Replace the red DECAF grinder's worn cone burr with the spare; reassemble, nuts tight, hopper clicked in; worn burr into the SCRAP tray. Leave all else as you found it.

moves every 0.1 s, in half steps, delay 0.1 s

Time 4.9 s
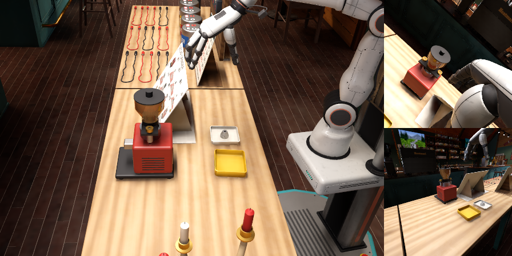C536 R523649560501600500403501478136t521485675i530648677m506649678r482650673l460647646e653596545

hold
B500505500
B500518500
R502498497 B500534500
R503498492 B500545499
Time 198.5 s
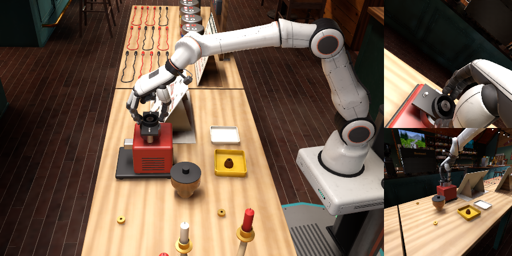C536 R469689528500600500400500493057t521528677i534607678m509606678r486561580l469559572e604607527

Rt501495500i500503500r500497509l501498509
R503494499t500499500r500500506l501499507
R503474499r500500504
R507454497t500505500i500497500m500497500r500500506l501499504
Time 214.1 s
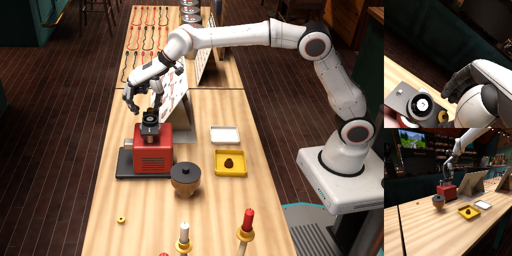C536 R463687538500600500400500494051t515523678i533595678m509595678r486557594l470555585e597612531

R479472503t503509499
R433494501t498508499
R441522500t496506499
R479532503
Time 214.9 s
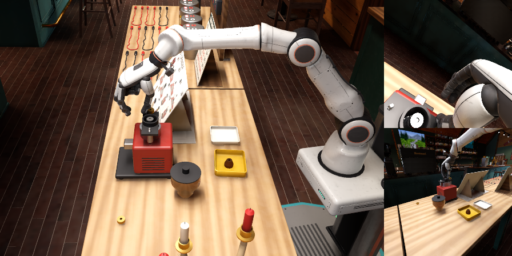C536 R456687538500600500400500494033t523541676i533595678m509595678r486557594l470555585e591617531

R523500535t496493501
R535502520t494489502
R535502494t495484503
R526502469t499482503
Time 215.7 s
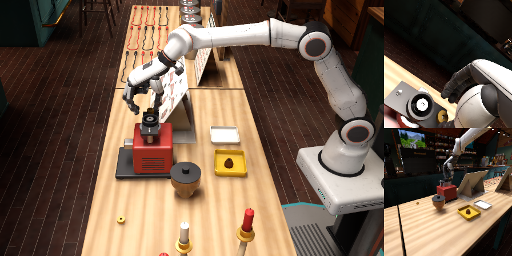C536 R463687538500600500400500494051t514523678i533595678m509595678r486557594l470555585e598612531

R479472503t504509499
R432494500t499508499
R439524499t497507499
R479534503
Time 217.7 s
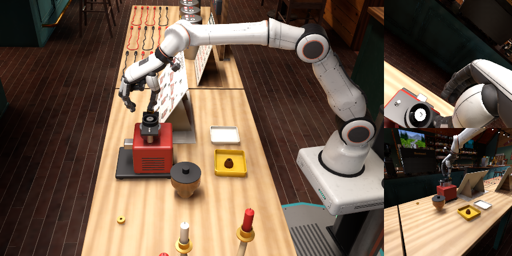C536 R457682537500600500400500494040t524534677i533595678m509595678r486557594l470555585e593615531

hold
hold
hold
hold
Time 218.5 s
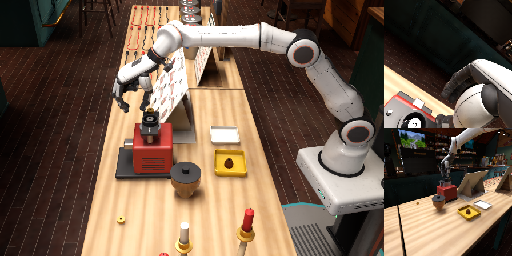C536 R454683537500600500400500494036t522538677i533595678m509595678r486557594l470555585e590618531

R502498501
hold
R502506501
R503524502
R506530506
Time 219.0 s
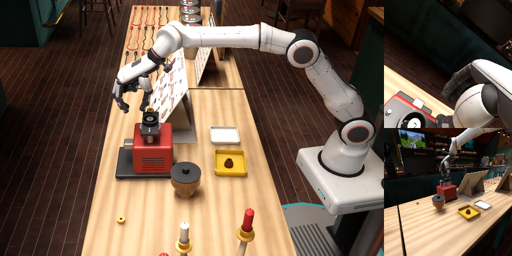C536 R454684537500600500400500494036t522538677i533595678m509595678r486557594l470555585e590618531

R512514507
R515498517
R515496533t499499500
R519500538t497496501
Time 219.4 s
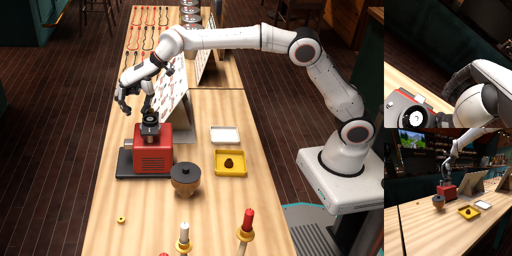C536 R456688539500600500400500494031t524543676i533595678m509595678r486557594l470555585e591617532

R530500528t496492502
R536500506t496489502
R533500481t499486503
R520502461t502486502
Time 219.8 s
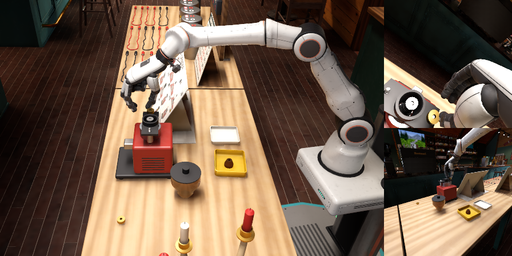C536 R461687544499600500400499494030t516544675i533595678m509595678r486557594l470555585e595614533

R504502453t508488502
R505492458t514495501
R521474478t517506501
R502466497t511511500
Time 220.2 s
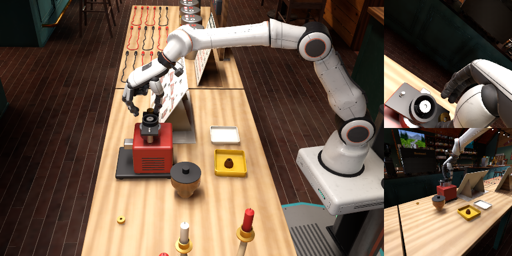C536 R463687537500600500400500494048t520526678i533595678m509595678r486557594l470555585e597612531

R450478501t502508499
R429508500t497506499
R460532500t495504499
R497528505
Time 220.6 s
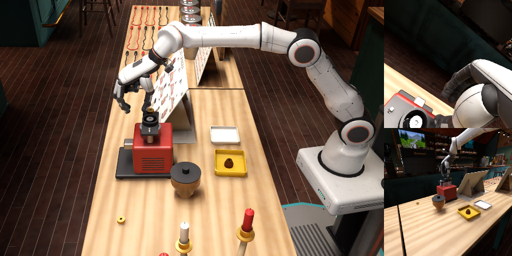C536 R454685537501600500400501494038t524536677i533595678m509595678r486557594l470555585e591617531

R515512507
R515500517
R513500532
R518500539
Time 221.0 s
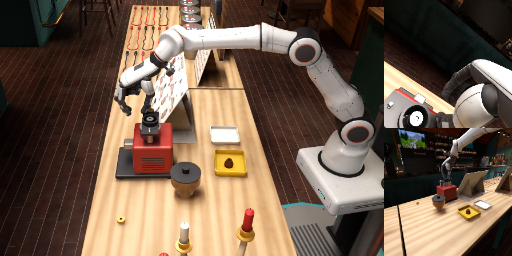C536 R456688539500600500400500494031t524543676i533595678m509595678r486557594l470555585e591617531

R530500528t496492502
R537502505t497489502
R532502480t499487503
R517502461t502488502
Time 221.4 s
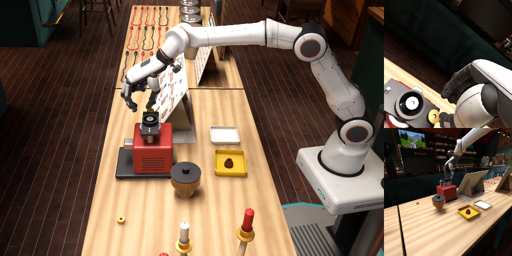C536 R461687544499600500400499494031t516543675i533595678m509595678r486557594l470555585e595614533

R504502453t508489502
R505494458t514495502
R520474475t518505501
R502466494t513511500
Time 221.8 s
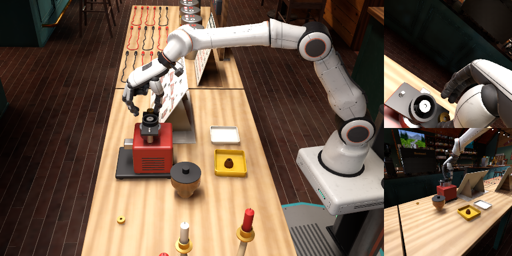C536 R463687537500600500400500494048t519526678i533595678m509595678r486557594l470555585e598612531

R450480501t502508499
R429510500t497506499
R458534502t495504499
R497530505
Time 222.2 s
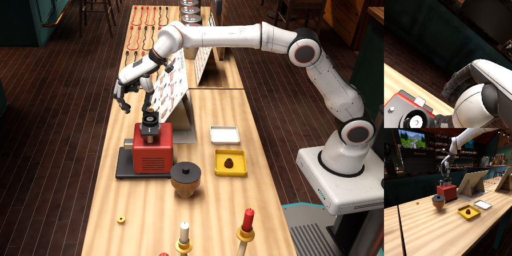C536 R454685537501600500400501494038t524536677i533595678m509595678r486557594l470555585e591617531

R516512508
R515498517
R512500534
R516502538t497496501
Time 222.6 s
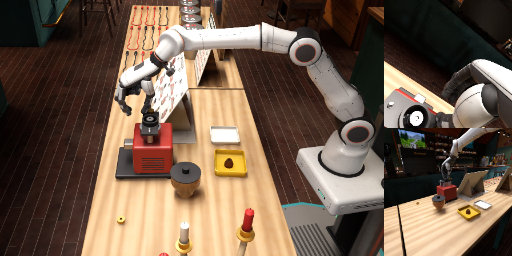C536 R456688539500600500400500494032t525542676i533595678m509595678r486557594l470555585e591617531

R530502528t495493501
R537502505t495489502
R533500481t498487502
R519502462t502486502
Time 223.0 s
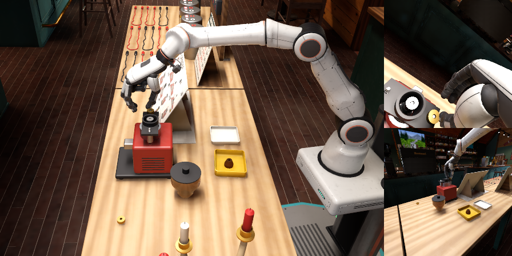C536 R461688544499600500400499494030t516544675i533595678m509595678r486557594l470555585e595614533

R504504453t507487502
R505494458t514491503
R522478473t519500502
R502472489t519507501
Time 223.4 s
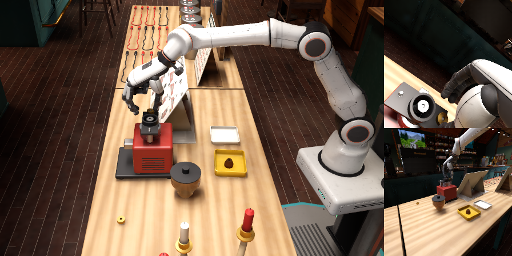C536 R463686538500600500400500494048t516526678i533595678m509595678r486557594l470555585e598612531

R451480500t504508499
R431510501t497507499
R460534503t495506499
R497530505
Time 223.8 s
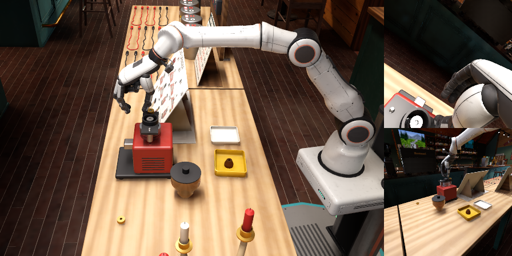C536 R454685537501600500400501494038t524536677i533595678m509595678r486557594l470555585e591617531

R514512509
R515500517
R513500532
R517500537t497497501
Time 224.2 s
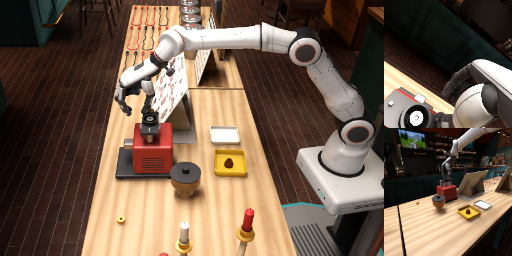C536 R456688539500600500400500494032t526542676i533595678m509595678r486557594l470555585e591617532

R529502530t493493501
R536504511t492488502
R534504488t490481503
R523502472t490473505
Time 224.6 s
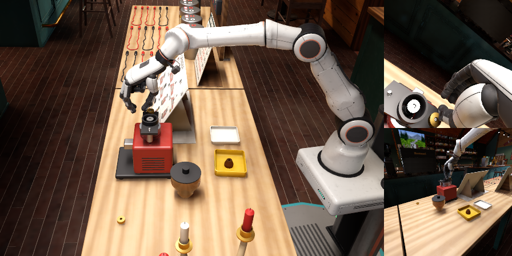C536 R460688543499600500400499495016t525558672i533595678m509595678r486557594l470555585e595614533

R512500463t493466507
R516490467t497461507
R534472484t501457507
R539474501t502459505
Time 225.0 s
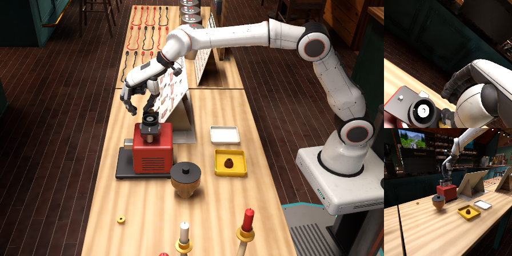C536 R462685537499600500400499494026t517548674i533595678m509595678r486557594l470555585e597612530

Rt503488501
R503498499t504514500
Rt503521499
Rt502516499
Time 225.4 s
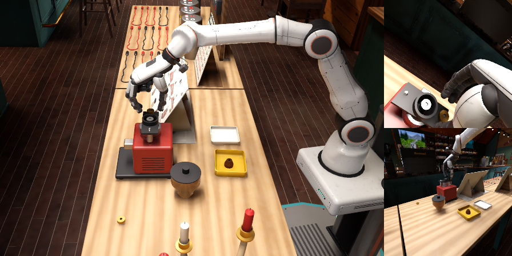C536 R466683537500600500400500494048t520526678i533595678m509595678r486557594l470555585e601609530

Rt501508499
hold
R503496502
hold
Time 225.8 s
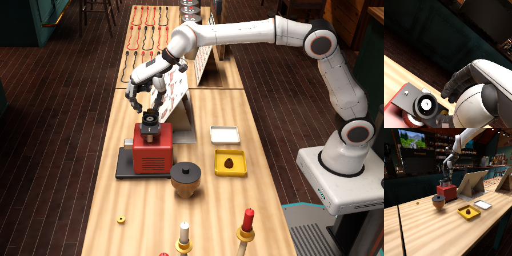C536 R466683537500600500400500494037t522537677i533595678m509595678r486557594l470555585e601609530

hold
hold
R499482483
R496470465
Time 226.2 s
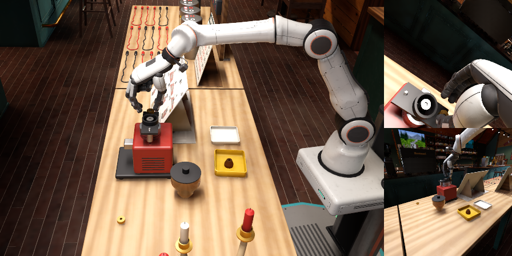C536 R466683537500600500400500494037t522537677i533595678m509595678r486557594l470555585e601609530

R489474434
R485492410
R481500398
R481500396
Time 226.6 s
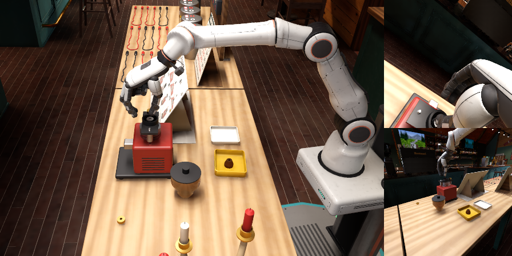C536 R463679521500600500400500494037t522537677i533595678m509595678r486557594l470555585e600610526

R480504393
R482516397
R484538405
R484558417
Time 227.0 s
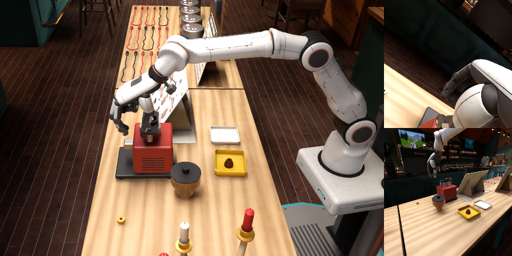C536 R458682498501600501400501494037t522537677i533595678m509595678r486557594l470555585e594614518

R486572425
R487576430
R488580433
R488584436
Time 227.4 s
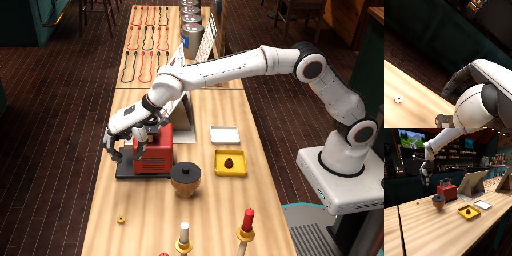C536 R455698482501600501400501494036t522538677i533595678m509595678r486557594l470555585e588620511

R490586437
R489584439
R487582438
R488580440
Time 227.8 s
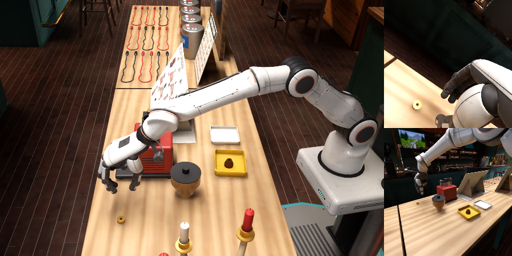C536 R452717467501600501400501494036t522538677i533595678m509595678r486557594l470555585e582629504

R492564452
R494546468
R497520486
R499506497
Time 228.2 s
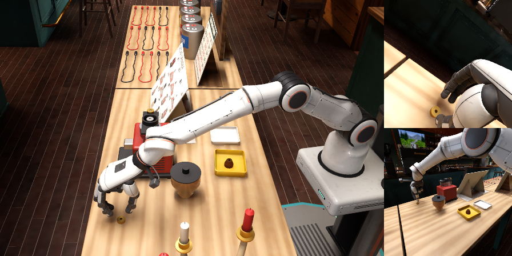C536 R450730458501600501400501494036t522538677i533595678m509595678r486557594l470555585e577638498

R502496501
hold
R502500501
R503516502
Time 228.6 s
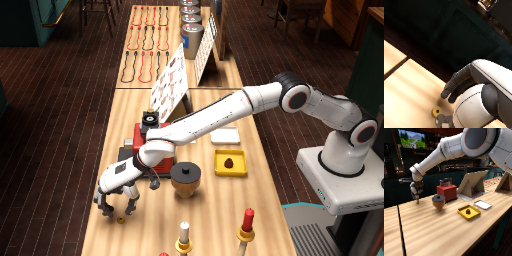C536 R450730457500600500400500494036t522538677i533595678m509595678r486557594l470555585e577638498

R506532502t500503500i500496500m500497500
R504540500t500505500i500494500m500494500
R502534501t500505500i500494500
R502520501t499505500i500494500m500494500
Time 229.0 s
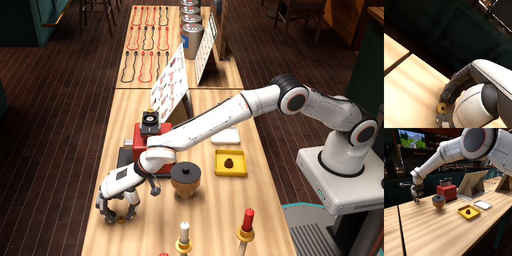C536 R450737457500600501400500494029t522541677i533591678m509591678r486557594l470555585e576640497

Rt499505500i500494500m500494500
Rt500505500i500494500m500494500
Rt500502500i500493500m500494500
Rt501505499i500497499m500498499
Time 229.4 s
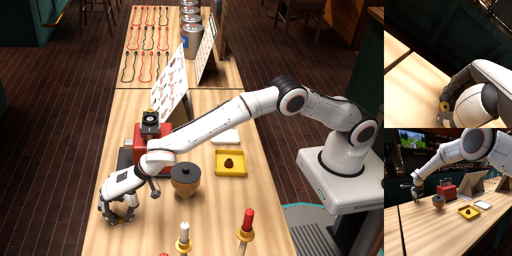C536 R450739457500600500400500494020t521544677i534585679m509586679r486557594l470555585e576641497

Rt501513496i499495497m499496497r500501497l500501497
Rt502521494i498493497m499493496r500500496l501500496
Rt502520493i498491497m499492496r500500496l501501496
R501494503t502519494i498489496m500491496r500500496l501501496
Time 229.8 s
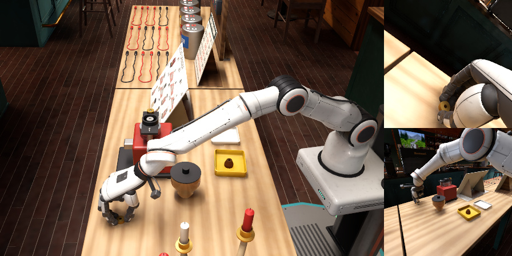C536 R450739457500600500400500494016t521547676i534584678m509585678r486557591l470556582e576641497

R501474506i498489496r500500496l501501496
R504450512r500501496
R511428528r500501496l500501497
R518420547r500501496l500501497
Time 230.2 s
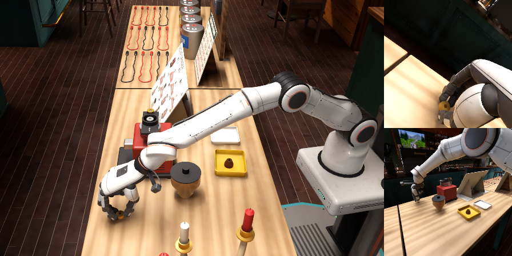C536 R451732459500600500400500494016t521547676i534584678m509585678r486558586l470557577e577638498

R519414559
R523414562t503518495r500501496l500501497
R522414563
R522416563
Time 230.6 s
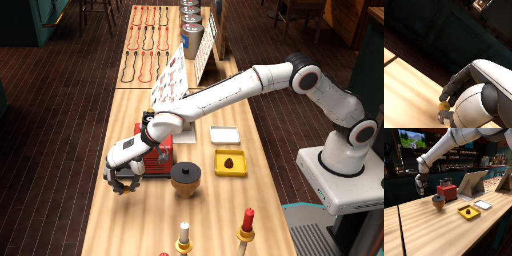C536 R455714471499600500400499494016t521547676i534584678m509584677r486559581l469558574e584626505

R522416563r499502499l500501499
R523416564
R524418567
R525422570
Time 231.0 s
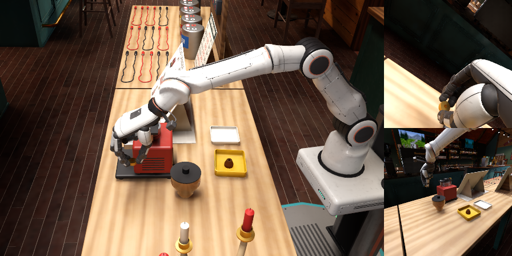C536 R460696485499600500400499494016t521547676i534584678m509584677r486560580l469560572e592616511

R526428575
R527436581
R530456587
R531480586
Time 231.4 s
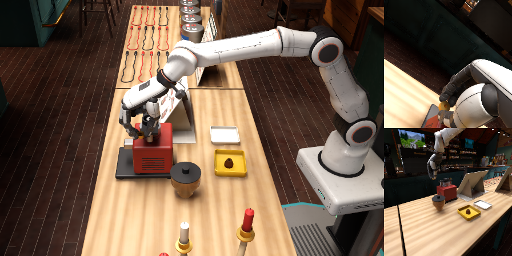C536 R465682501499600500400499494016t521547676i534584678m509584677r486560580l469560572e600610518

R524504567
R514514542
R507512519
hold
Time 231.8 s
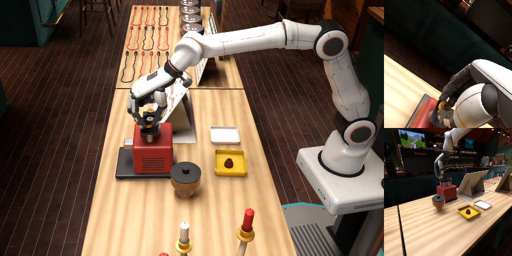C536 R469683514500600500400500494016t521547676i534584678m509584677r486560580l469560572e605607523

hold
hold
hold
R503502499
R504508500
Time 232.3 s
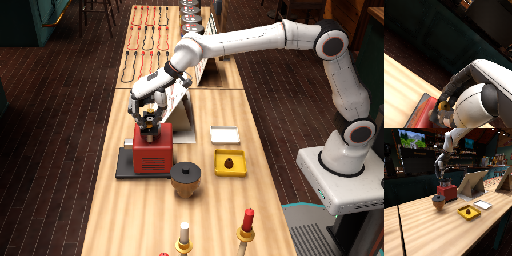C536 R469683514500600500400500494016t521547676i534584678m509584677r486560580l469560572e605607523

R504508500
R503508499
R503508499
R502508501
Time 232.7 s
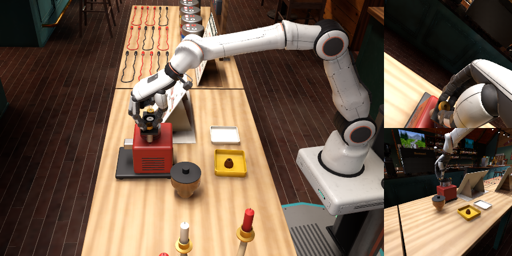C536 R470685514500600500400500494016t521547676i534584678m509584677r486560580l469560572e605607523

R502508501
R502506501
hold
Rt504519494m500492497r500501499
